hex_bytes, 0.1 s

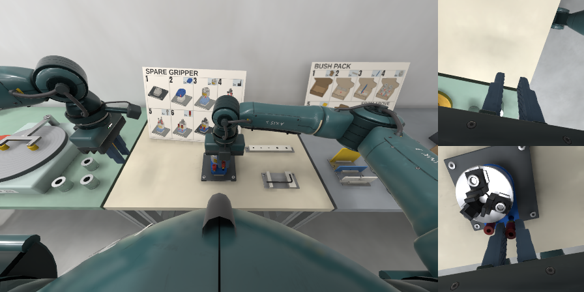R 15 410 288, -1 100 0, 100 1 -1, 14. L -269 318 251, -1 100 0, 0 0 -100, 20. Base. Head 0 48. Camera 1341, 0 74 67, 100 0 0

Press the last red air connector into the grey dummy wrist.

7FD80182780F80F800FEF800800800800800800D26800800800800800
